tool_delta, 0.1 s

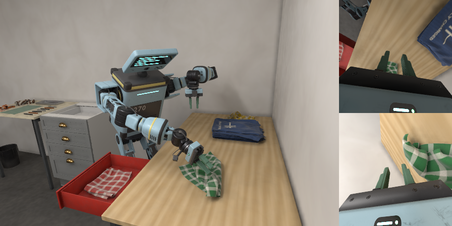R 149 514 823, 60 47 -65, -19 87 45, 33. L 148 375 1373, 0 100 -2, 100 0 4, 33. Base. Camera 1448, -1 29 96, 100 5 0

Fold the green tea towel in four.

R501499491499500500499 L492502511500499500500 B500500500
